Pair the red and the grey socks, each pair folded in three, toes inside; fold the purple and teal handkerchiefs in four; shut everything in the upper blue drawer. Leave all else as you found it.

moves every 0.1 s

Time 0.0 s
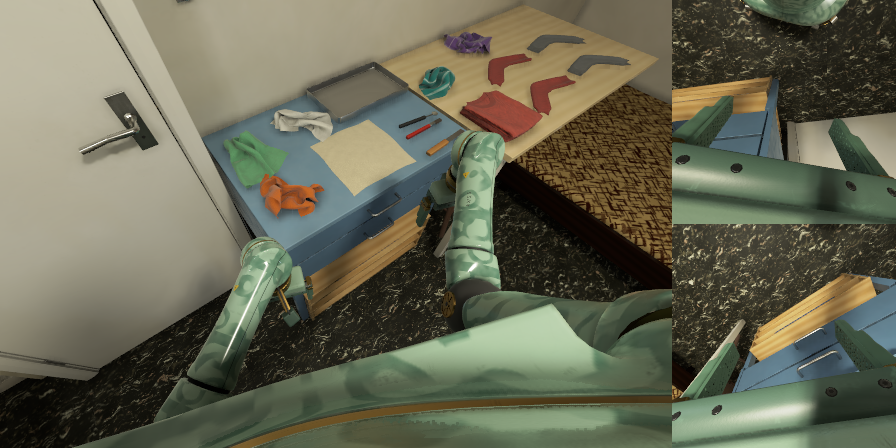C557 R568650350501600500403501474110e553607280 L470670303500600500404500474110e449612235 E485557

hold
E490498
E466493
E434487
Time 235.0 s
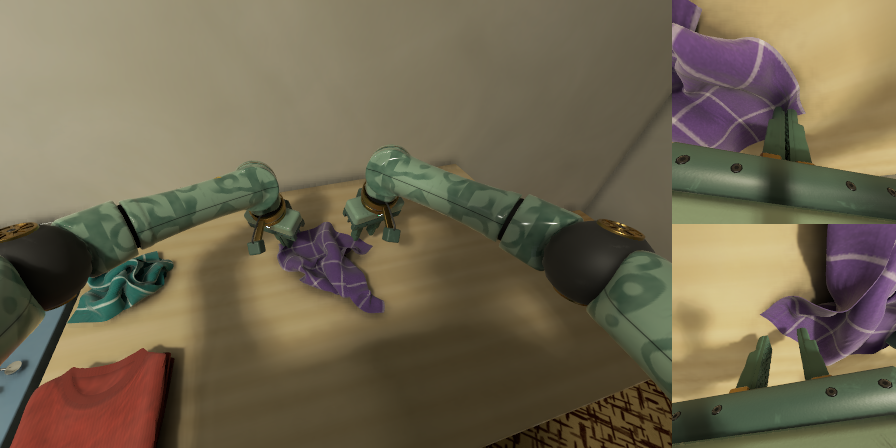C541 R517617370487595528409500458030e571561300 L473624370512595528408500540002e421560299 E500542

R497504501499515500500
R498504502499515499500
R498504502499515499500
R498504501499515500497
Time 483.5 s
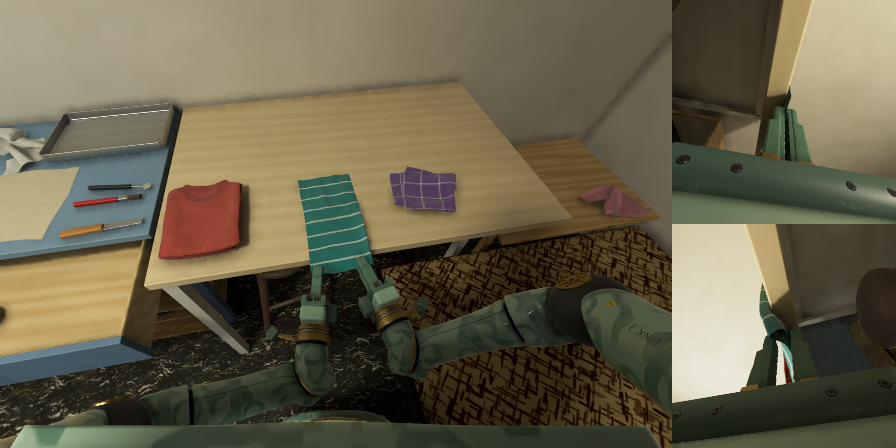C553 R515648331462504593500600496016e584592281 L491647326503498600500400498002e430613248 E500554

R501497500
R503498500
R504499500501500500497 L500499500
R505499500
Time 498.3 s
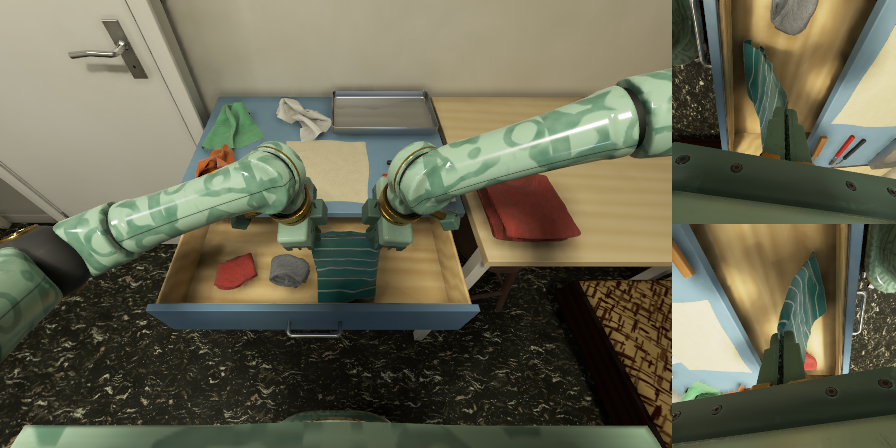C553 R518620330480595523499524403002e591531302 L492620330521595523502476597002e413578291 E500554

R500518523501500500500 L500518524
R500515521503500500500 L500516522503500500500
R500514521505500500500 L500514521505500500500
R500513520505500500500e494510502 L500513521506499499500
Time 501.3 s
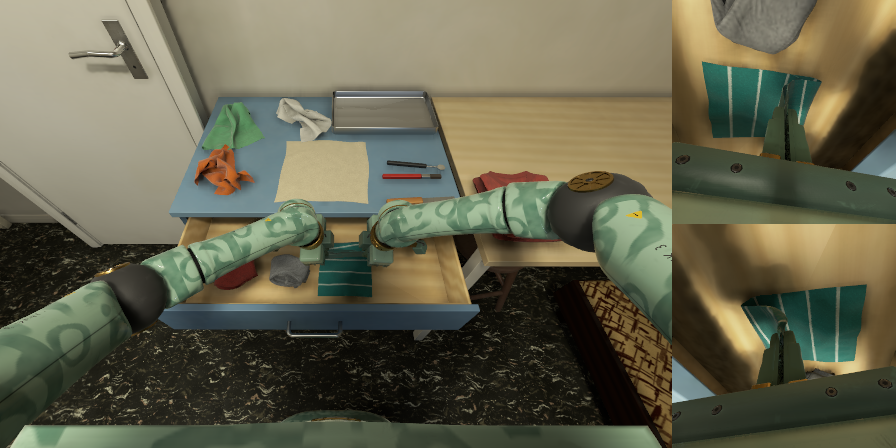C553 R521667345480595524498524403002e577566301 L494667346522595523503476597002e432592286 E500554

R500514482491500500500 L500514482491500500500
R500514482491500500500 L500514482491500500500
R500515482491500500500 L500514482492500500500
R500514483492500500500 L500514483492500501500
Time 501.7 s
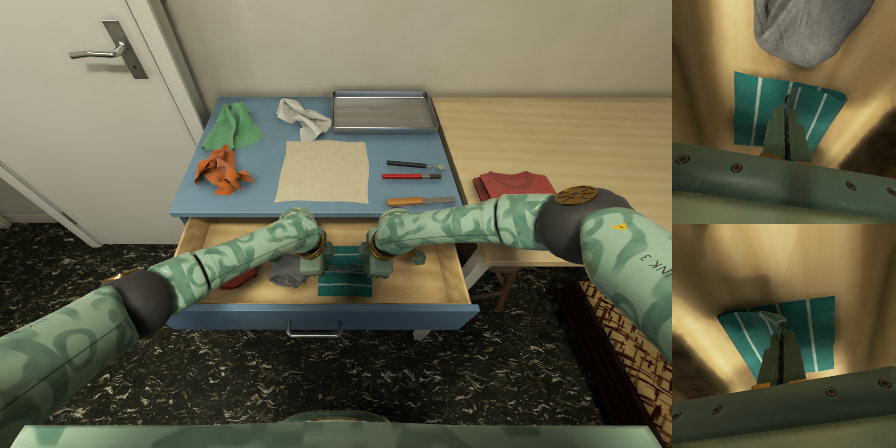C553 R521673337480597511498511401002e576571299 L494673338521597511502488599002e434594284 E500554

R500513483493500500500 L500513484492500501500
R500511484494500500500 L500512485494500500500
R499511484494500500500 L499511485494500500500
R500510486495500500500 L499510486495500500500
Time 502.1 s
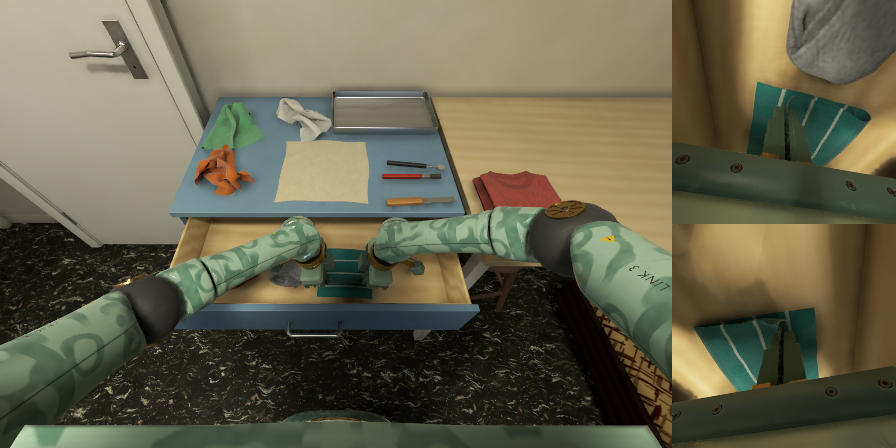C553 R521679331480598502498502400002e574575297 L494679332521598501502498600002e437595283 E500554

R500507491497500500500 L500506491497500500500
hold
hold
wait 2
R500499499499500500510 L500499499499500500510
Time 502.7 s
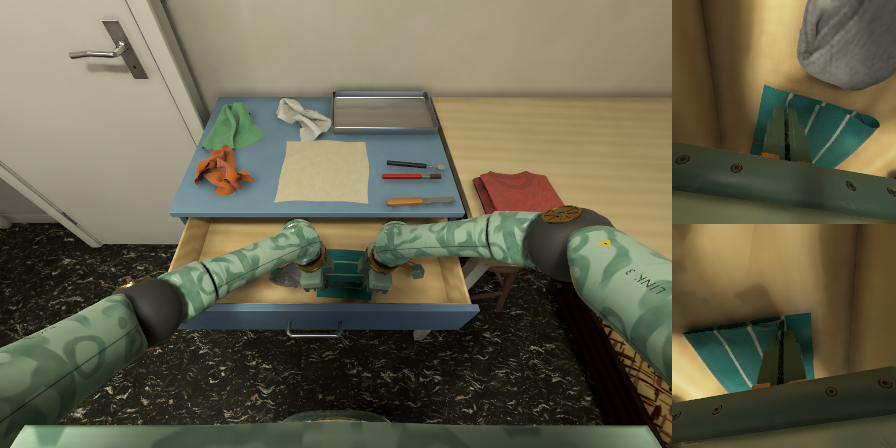C553 R521680329480598501498500400002e574577297 L494680330521598500502500600002e437596282 E500554

R500498499499500500514 L500499499499500500514
R500498499499500500500 L500498499
R500498498498500500500 L500498498499500500500
R500497497496501500500 L500497496496500500500
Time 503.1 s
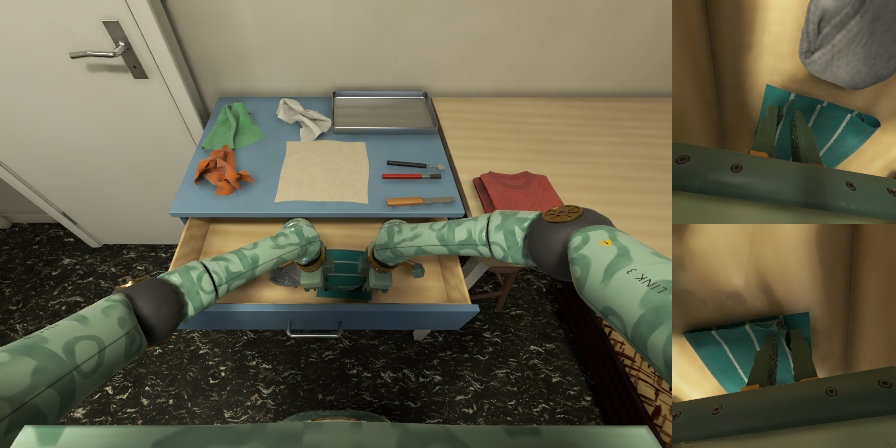C553 R521679329480598498498498400016e574576297 L494679330521598498502501600016e437596282 E500554

R500496495495500500500 L500495495494500500500
R500495494494500501500 L500494495493501500500
R500494494493500501500 L500494494493500500500
R500493493492500500500 L499494493493500501500
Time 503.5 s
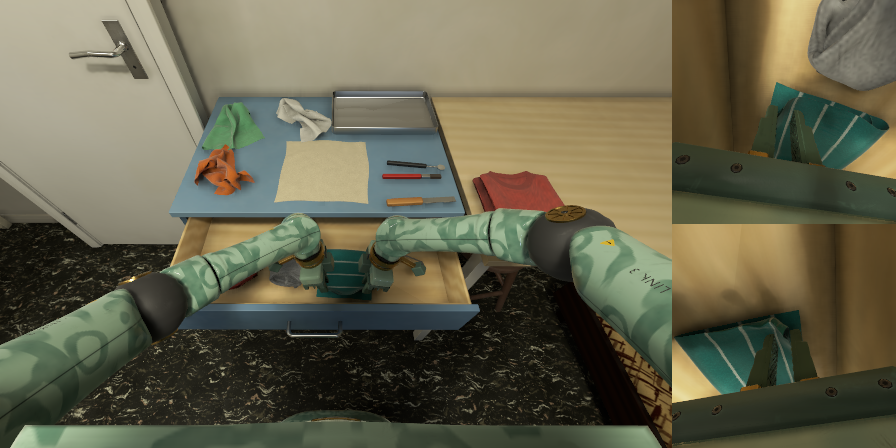C553 R521677327479597490497489401016e574576296 L494677327521597489503511599016e439595284 E500554

R499492493492500500500 L499492493492500501500
R499492493492500500500 L500492493492500500500
R499491493493500500500 L500491494493500500500
R499484495497500500500e506487506 L500484495497500500500
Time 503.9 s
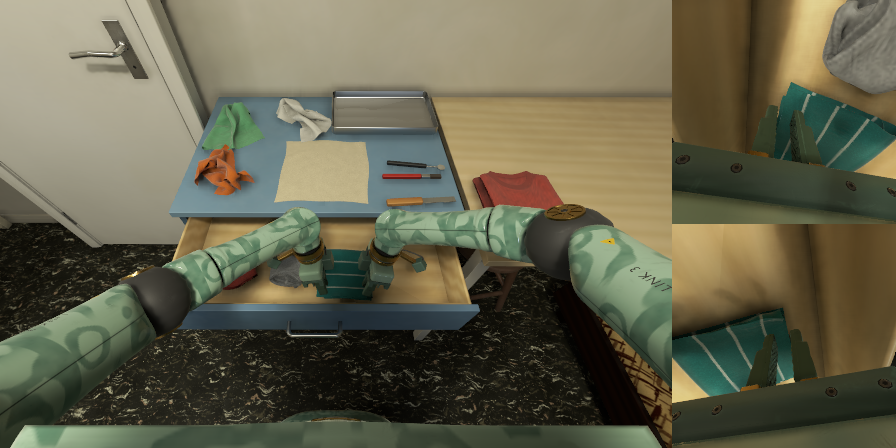C553 R521674323479595478497477403016e574576297 L494674325520595478503522597016e440593285 E500554

R500477498502500500500 L500477497502500500500
R500475499504500500500 L499475498504500500500
R502474498504500500500 L499474497504500500500
R506468495 L494469495
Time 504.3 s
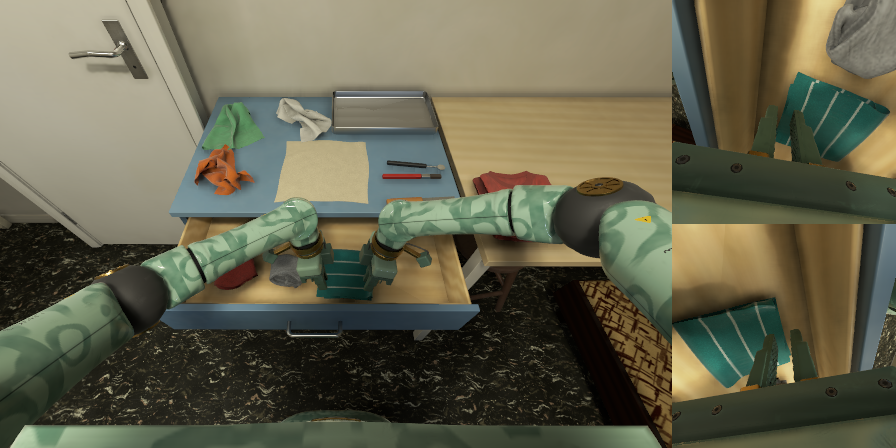C553 R521663323479596483497482402016e581566300 L494663324520596482502518598016e431592285 E500554

R510462493 L489463492
R512459492e523468502 L486459491
R513459492e522467500 L486459491
R513459492 L486459491
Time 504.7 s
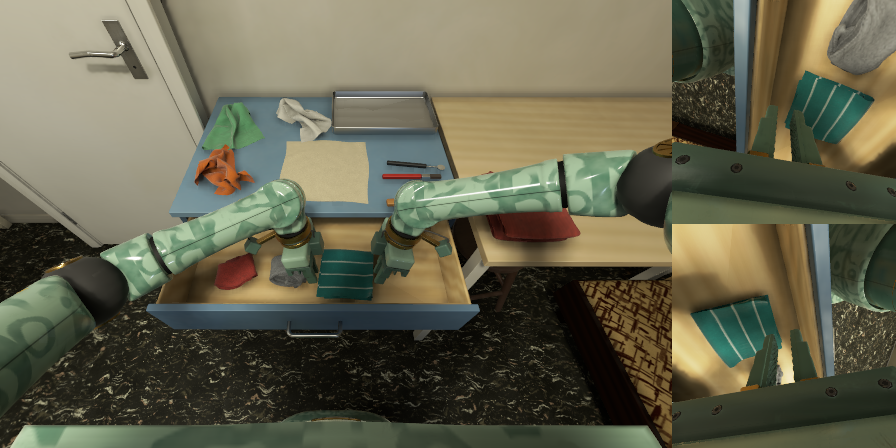C553 R526646320479596484497483401016e591553301 L488646320520596483502516599016e419588286 E500554

R514459493501499500503 L486459491500500500503
R515465497507499499500 L485465496506500500500
R517470501513500498504 L483470502513500501506
R517472503515500498500 L483472504516500501500
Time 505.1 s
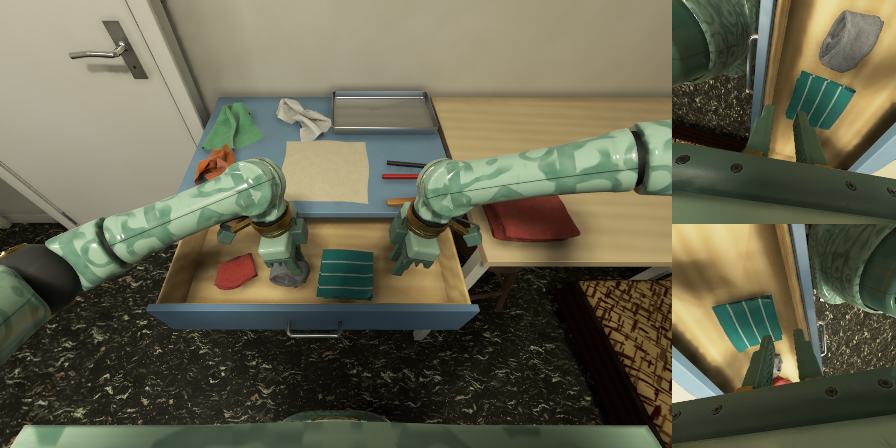C553 R533630318480598495497494400023e602541297 L481630319520598494502506600023e408581287 E500554

R517471504516499499504 L483472504516500501503
R517471503517499498500 L483471505516500501500
R517471503517500498503 L483471505517500501504
R517471503517500498500 L483471505517500501500
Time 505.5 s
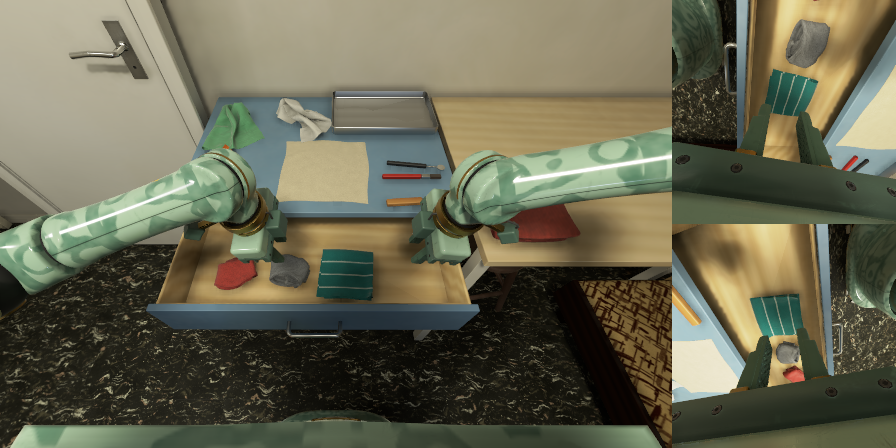C553 R540617320482596520498520402030e612533290 L474618321519596519502480598030e397576283 E500554

R516473503515500498500 L484473504515500501500
R510483502509500499500 L490483503509500501500
R503495501503500500500 L497495501503500500500
hold
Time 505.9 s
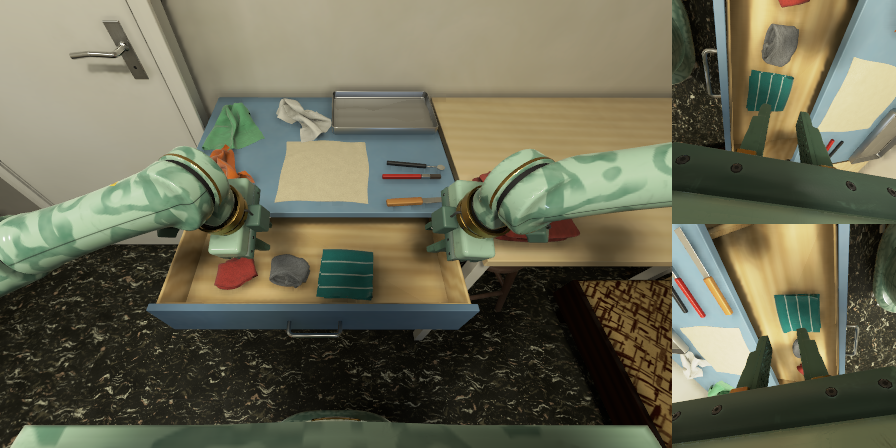C553 R544610321483593534498534406030e618531284 L469610323518593533502466594030e392573281 E500554

hold
hold
B500497500
B500491500
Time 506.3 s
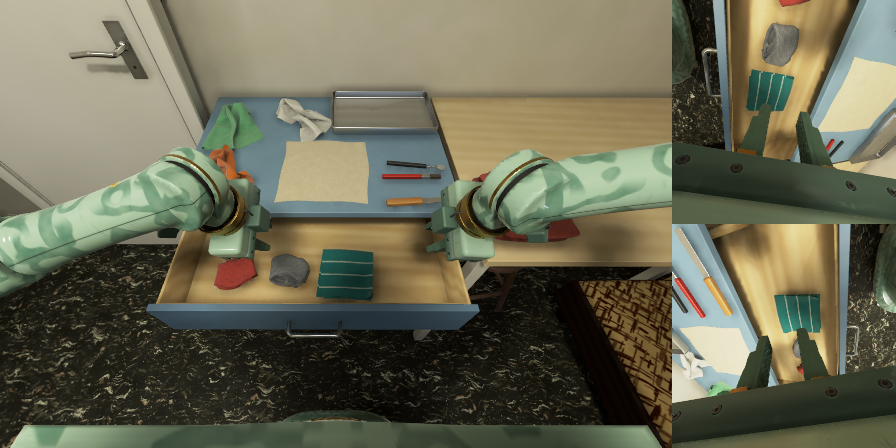C553 R545610321483593534498534406030e618531284 L470610323518593533502466594030e393573281 E500554

B500484499
B501478499
B501472499
B501466498
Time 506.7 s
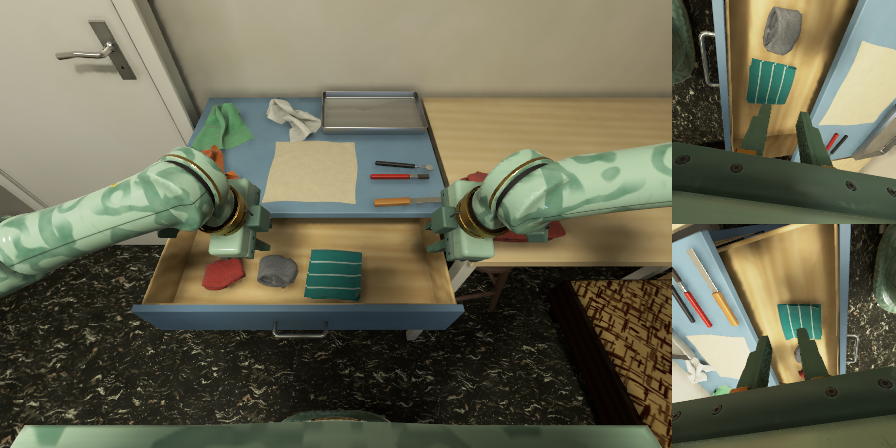C553 R544610321483593534498534406030e618531284 L469610322518593533502466594030e393573281 E500554

B501461498
B501456498
B501451497
B501448497
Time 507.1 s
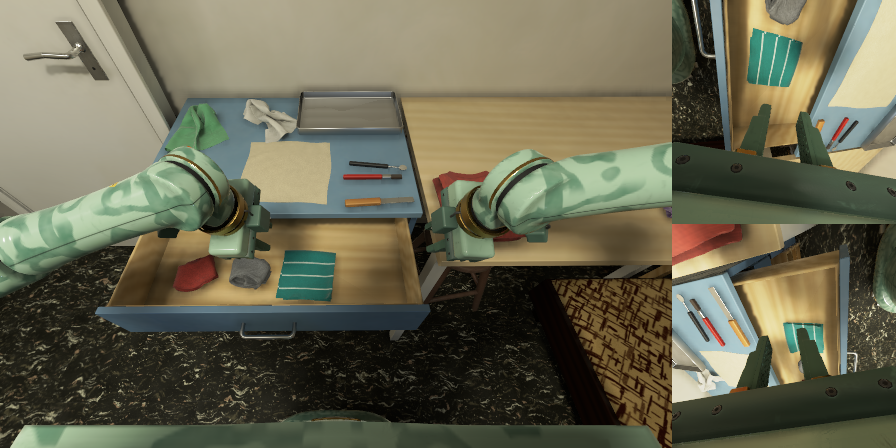C553 R544610321483593534498534406030e618531284 L469610322518593533502466594030e393573281 E500554

B501445498
B501442497
B501440497
B501440497
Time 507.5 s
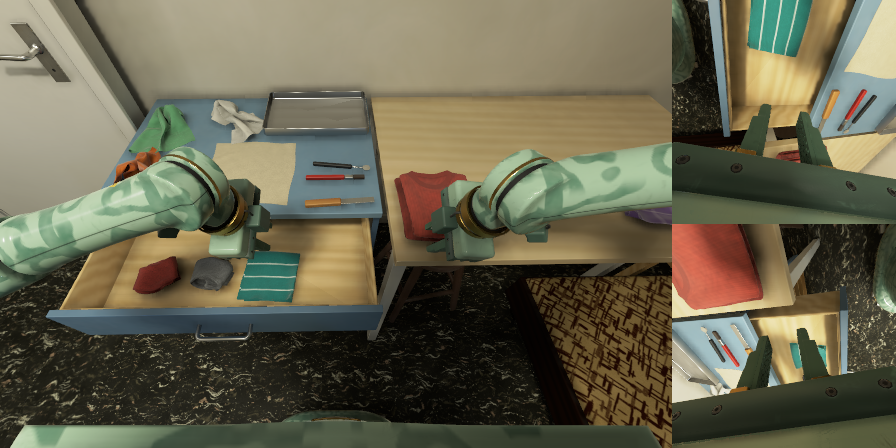C553 R544610321483593534498534406030e621531284 L469610322518593533502466594030e396573281 E500554

B501440497
B501440497
B501441497
B502443497
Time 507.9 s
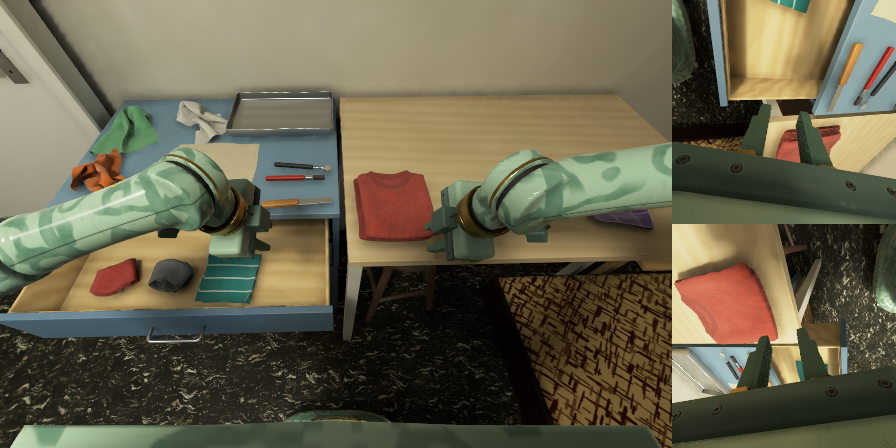C553 R544610321483593534498534406030e617531284 L469610322518593533502466594030e392573281 E500554

B502447497
B501450498
B501454498
B501459498
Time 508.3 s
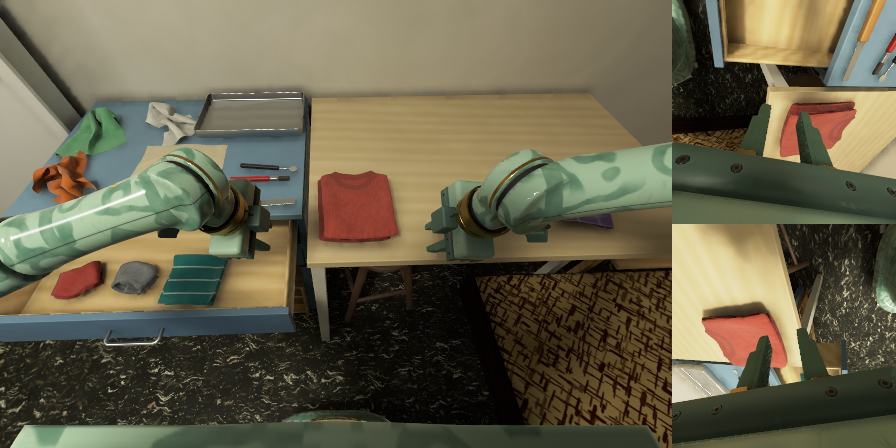C553 R544610321483593534498534406030e617531284 L469610322518593533502466594030e392573281 E500554

B500464498
B500469498
B501475499
B501481499
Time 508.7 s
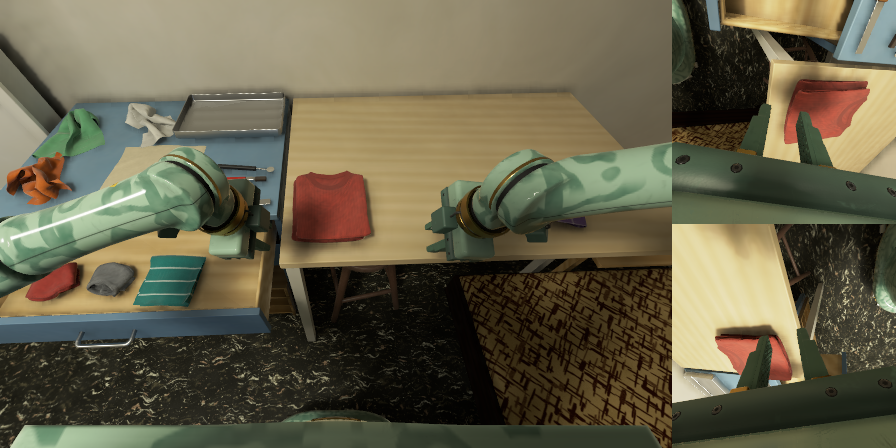C553 R544610321483593534498534406030e617531285 L469610323518593533502466594030e392573281 E500554

B500488499
B500495500
B502496499
B506491495
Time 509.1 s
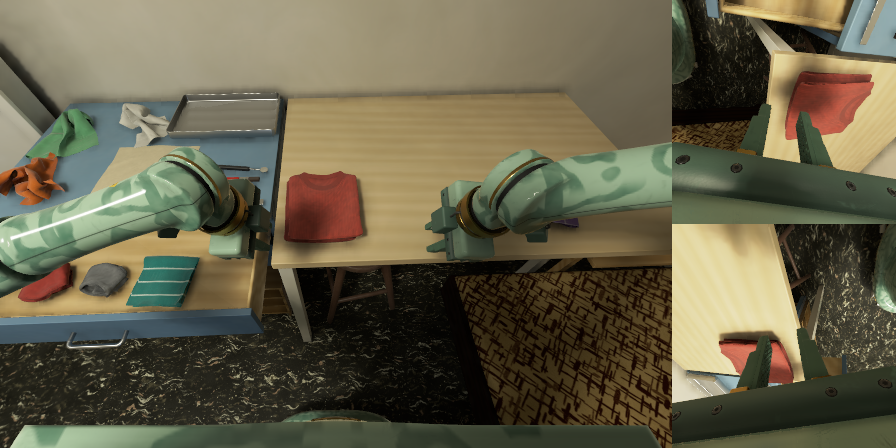C553 R545610321483593534498534406030e618531285 L470610323518593533502466594030e393573281 E500554

B510485491
B514478488
B518472485
B522467482
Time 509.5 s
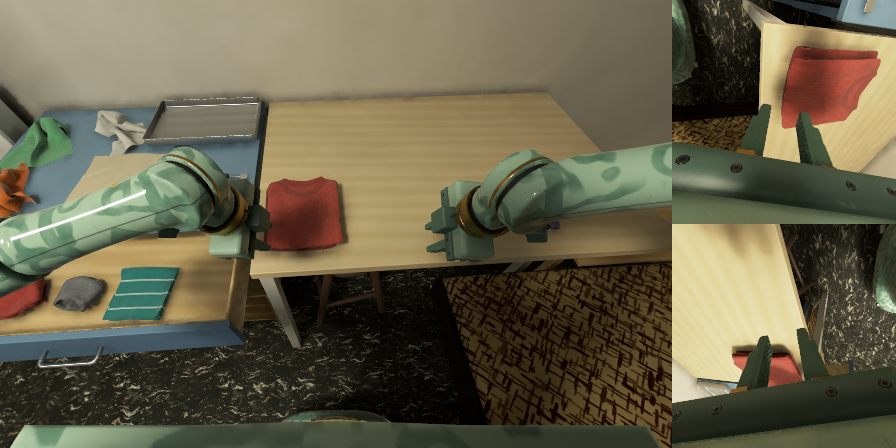C553 R544610321483593534498534406030e618531285 L470610323518593533502466594030e393573281 E500554

B524464480
B524462479
B525461478
B524462479
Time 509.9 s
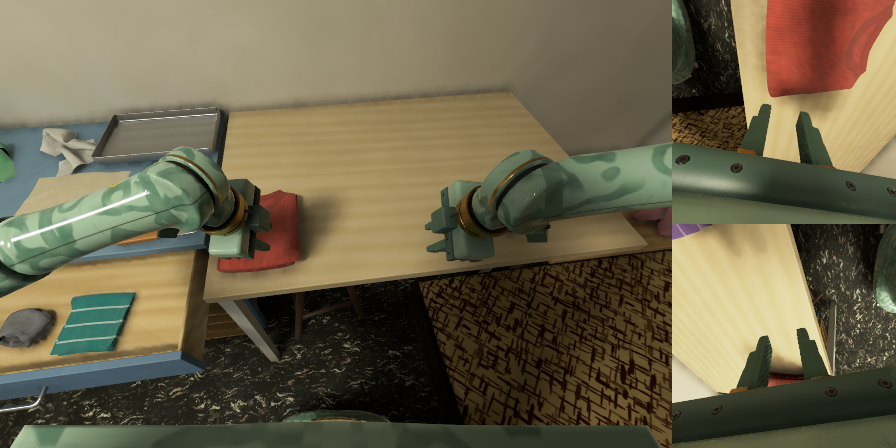C553 R544610321483593534498534406030e617531284 L469610322518593533502466594030e392573281 E500554

B523464480
B521468482
B518473485
B514479489
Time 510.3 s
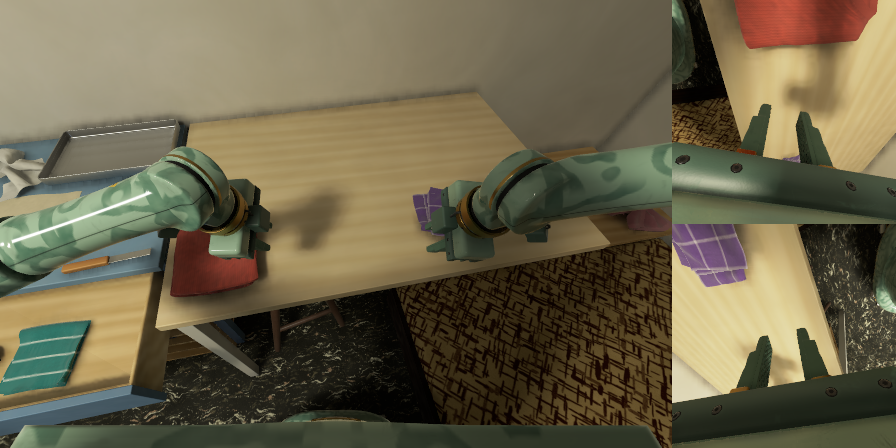C554 R544610321483593534498534406030e617531284 L469610322518593533502466594030e392573281 E500554

B509486492
B504493496
hold
hold
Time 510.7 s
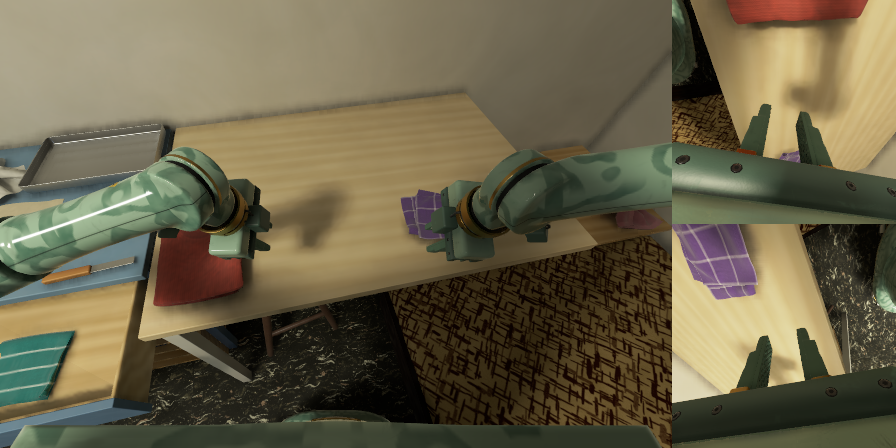C553 R544610321483593534498534406030e617531284 L469610322518593533502466594030e392573281 E500554

hold
hold
R502501504499504501503
R504501508498508501506
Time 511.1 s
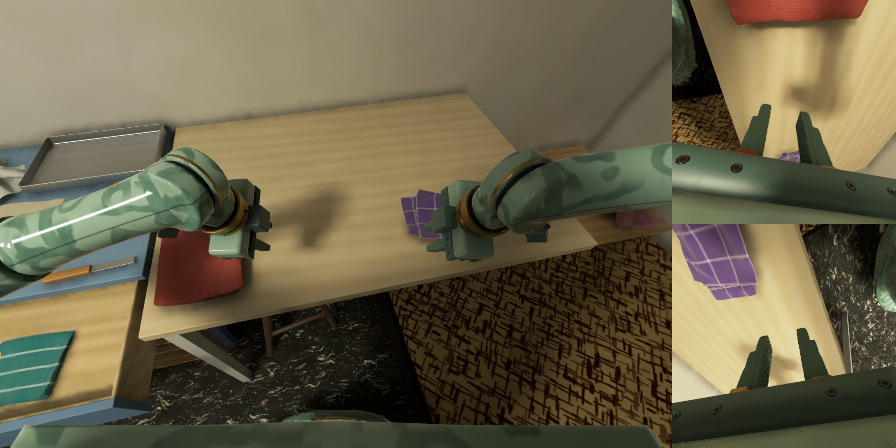C553 R545610322484593534496533406030e617531284 L469610322518593533502466594030e392573281 E500554

R505502510498510501500
R506502512498511502504
R507502513497512502500
R508503513497513502504
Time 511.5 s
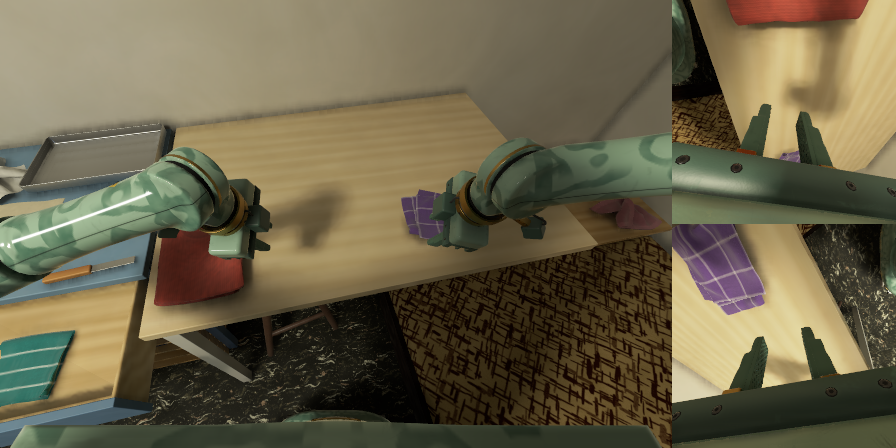C553 R547611327487594532479529407040e616531285 L469610322518593533502466594030e392573281 E500554

R508503514497514502500
R508503515497515502504
R508503516497516502500
R509503517497516502505
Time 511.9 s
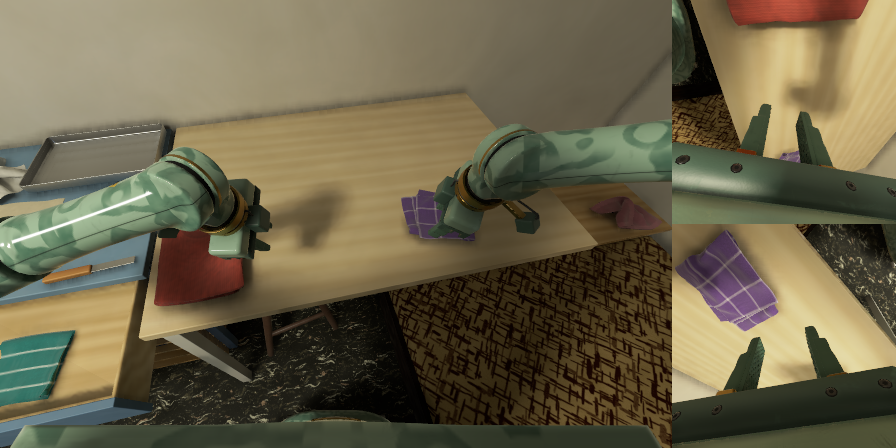C553 R551613334491595530458524413048e615531287 L469610322518593533502466594030e392573281 E500554

R509504517497516503500
R508504517497516503505
R508503517496516502500
R509503517496517502504
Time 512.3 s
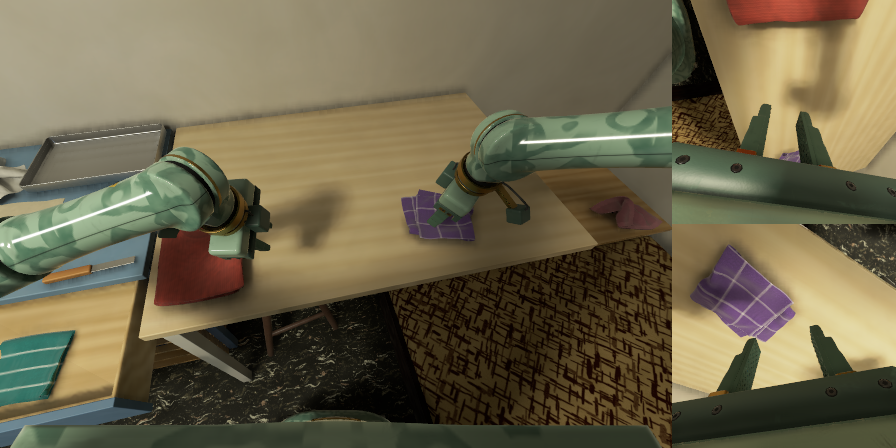C553 R554615341493596527439518423058e612532289 L469610322518593533502466594030e392573281 E500554

R509503516497517503500
R509503516497516503505
R509503517497516502500
R508503517497516502504e489498508
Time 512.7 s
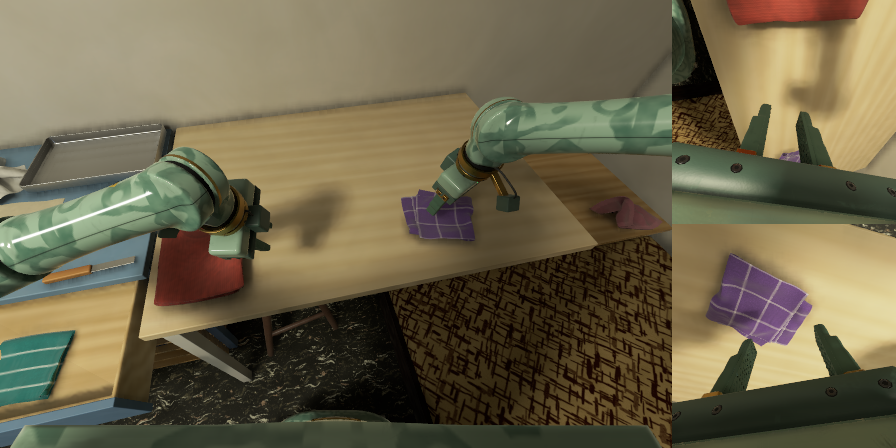C553 R559617349496597523419510443067e609533292 L469610322518593533502466594030e392573281 E500554

R508503516497515502500e490499507
R507503515497515502503
R507503514497515502500
R507502513497513502504
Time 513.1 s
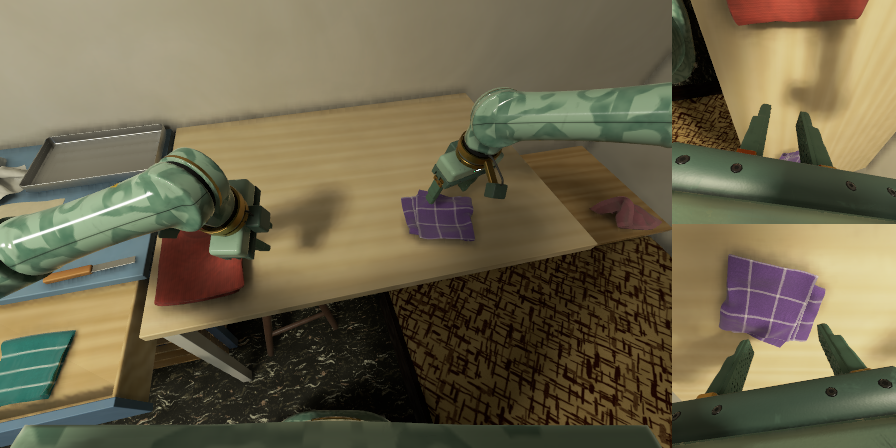C553 R562619356498598518407505463074e605534295 L469611323518593533502466594030e392573281 E500554

R507502513497512502500
R506502512498512502500
R505502510498510502500
R504502509499508501500
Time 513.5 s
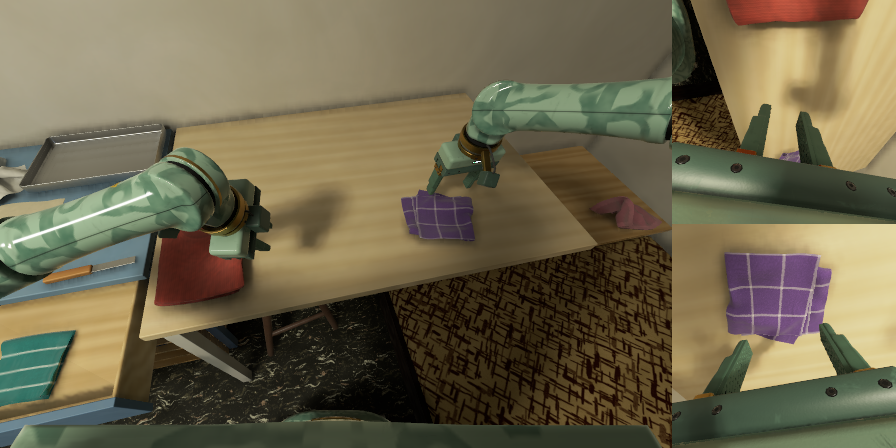C553 R565620361497599514402500479078e601536297 L469611323518593533502466594030e392573281 E500554

R503501505500505500500
R501499501500502500503
hold
hold
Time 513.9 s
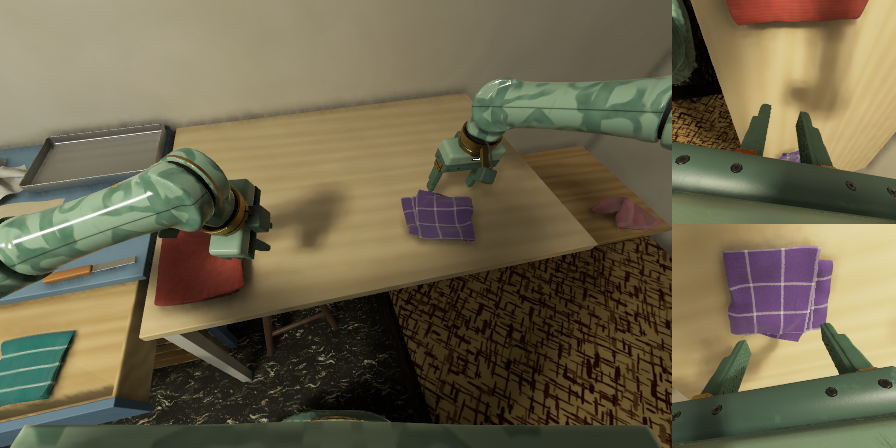C553 R566620363498599514401500484081e600537298 L469611323518593533502466594030e392573281 E500554

hold
hold
R503513499497500500487
R506527499495500499474
R507533498494500499500
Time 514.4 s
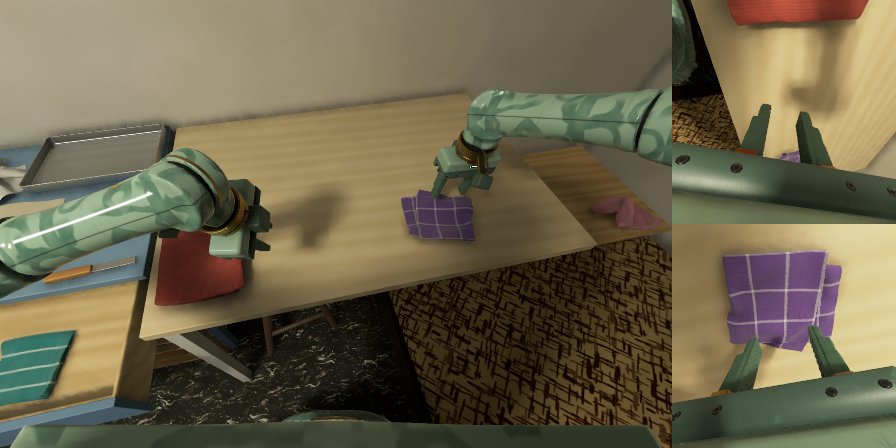C553 R567628363498600509401500484055e598541299 L469611323518593533502466594030e392573281 E500554

R507532498494500499487
R507531498495500499500
R506529498495500499500
R504521498
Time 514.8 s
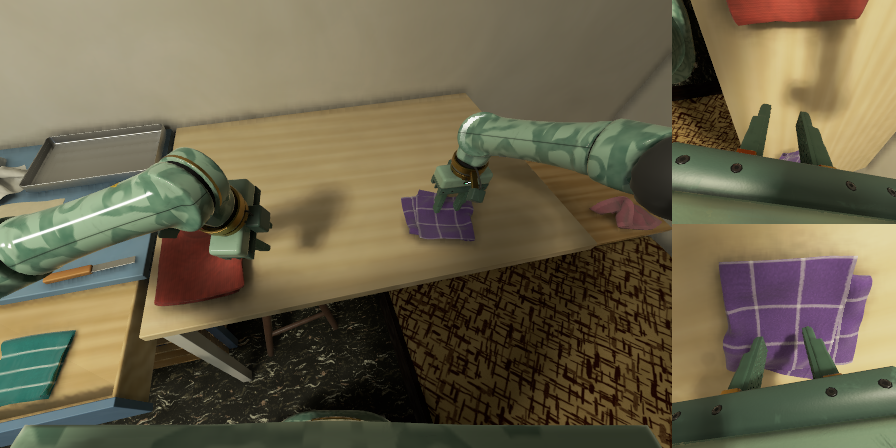C553 R570641362500600499401500484042e591552301 L469611323518593533502466594030e392573281 E500554

R502513499
R500508500
R500507500
R500508500
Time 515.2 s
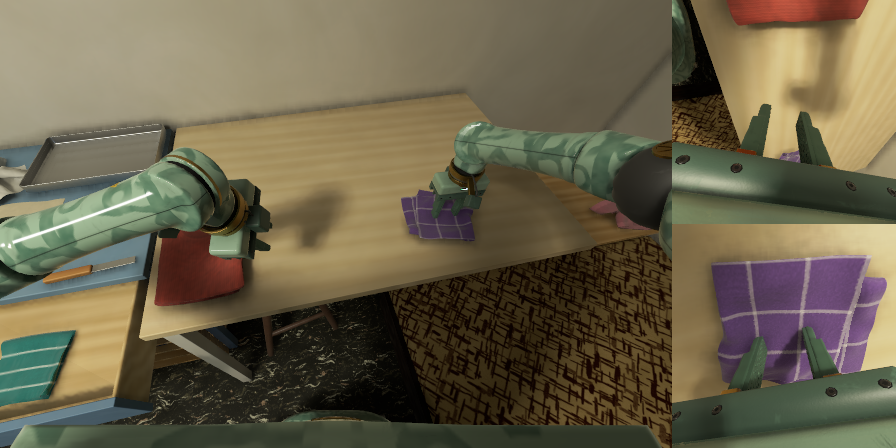C553 R570645362500600500401500484042e589556301 L469611323518593533502466594030e393573281 E500554

R500507500
R500504500
hold
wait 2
R500502499
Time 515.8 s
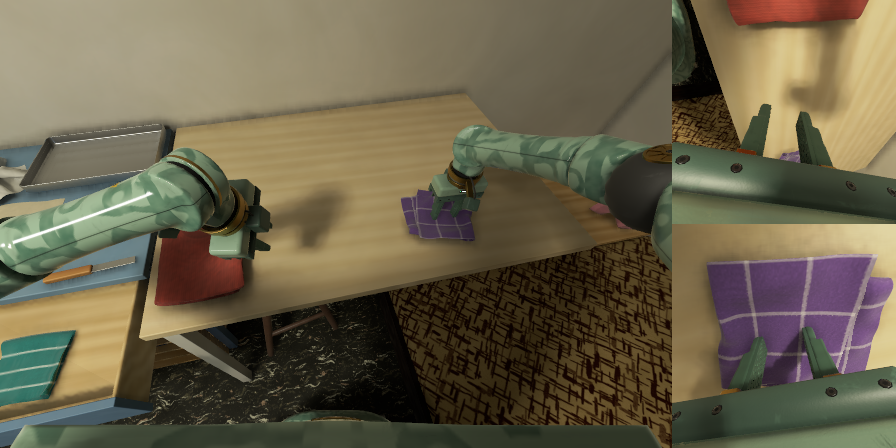C553 R570647362500600500401500484042e588557301 L469611323518593533502466594030e392573281 E500554

R499503499500499500500
R496503497500496500500
R492503495500493500500e500497501
R490503494500490500500e500496502
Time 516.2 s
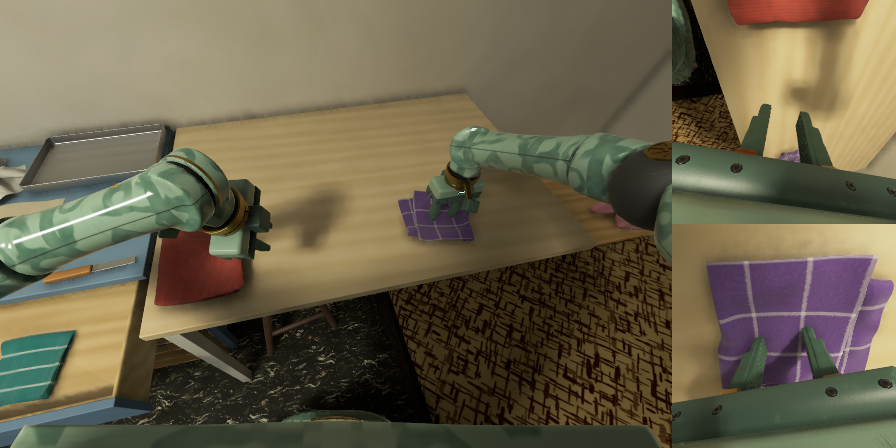C553 R568647361500600501403500477042e588556301 L469610323518593533502466594030e392573281 E500554

R488503493499489500500
R487503491499488501500
R486503491500487501500
R485503491500486500500
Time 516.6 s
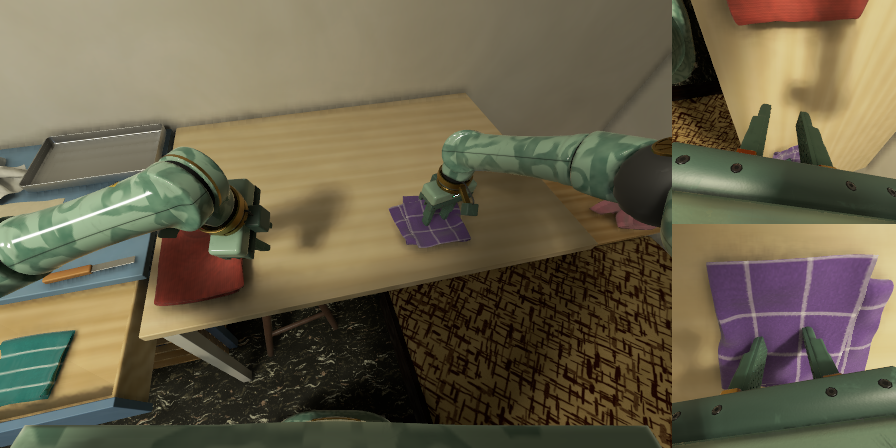C553 R563646358500600501409500459042e589555301 L469610323518593533502466594030e392573281 E500554

R483503490499485500500
R483503490499485500500
R483503490500485500500
R482503489500484501500
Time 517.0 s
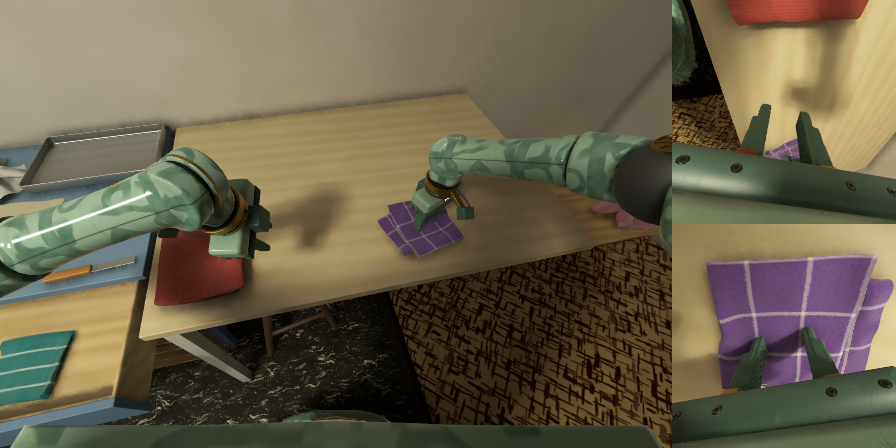C553 R556646355500600501420501440042e589554302 L469610323518593533502466594030e392573281 E500554

R482503489499483501500
R482503489499482500500
R481503489500482500500
R481503489500483500500
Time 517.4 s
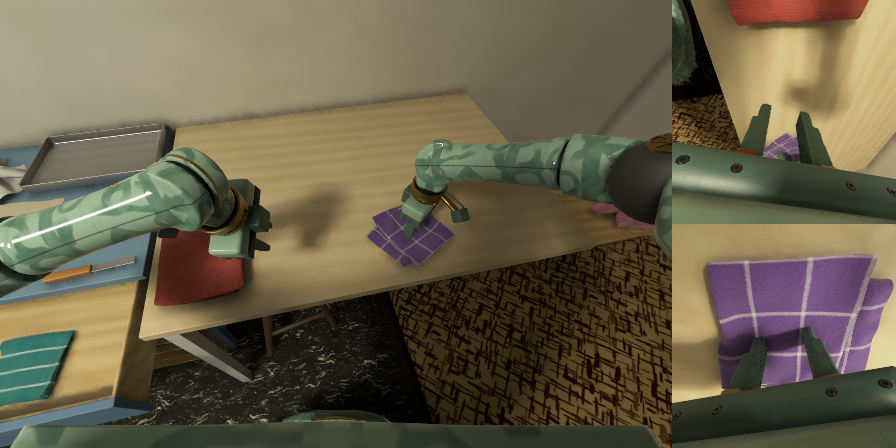C553 R548646351500600501439501421042e587554302 L469610322518593533502466594030e392573281 E500554

R481503489499483500500e493499502
R481503488499482500500e492499503
R481503488499482500500
R481503488500482501500
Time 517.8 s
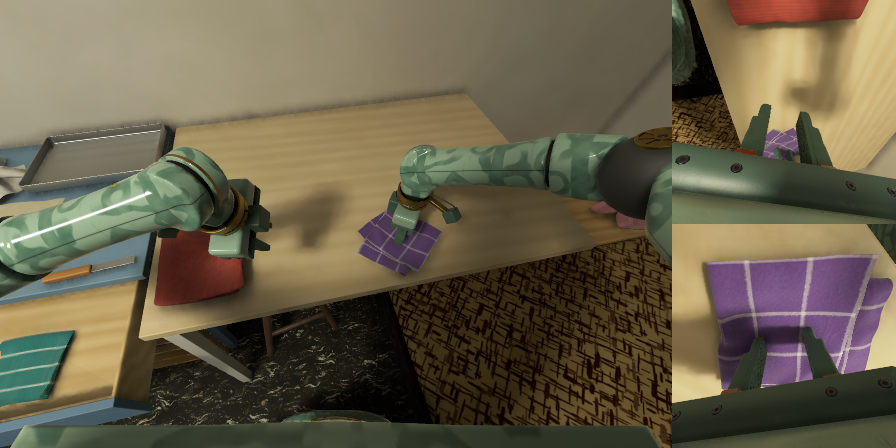C553 R540646347500600500461500408042e585554303 L469610322518593533502466594030e392573281 E500554

R481503489500482501500
R481503489499483500500
R482503489499483500500
R483503489500484500500
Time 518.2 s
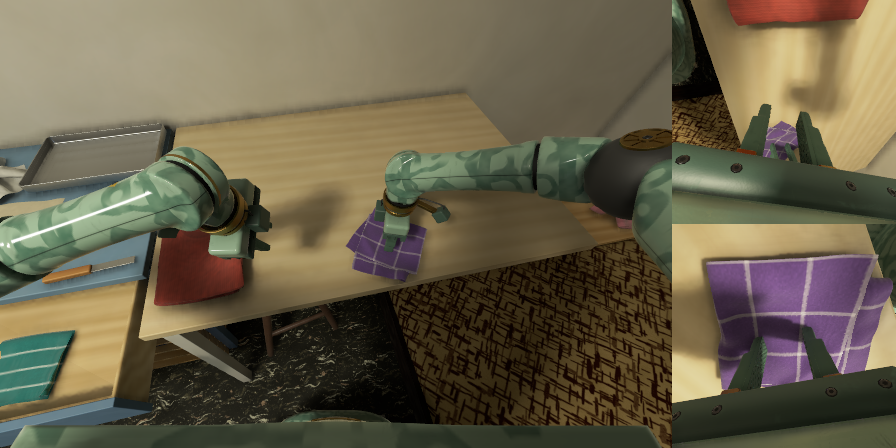C553 R533646343500600500486500401042e582554304 L469610322518593533502466594030e393573281 E500554

R483503489500484500500
R483503490499484500500
R484503490499485500500
R485503490500486501500
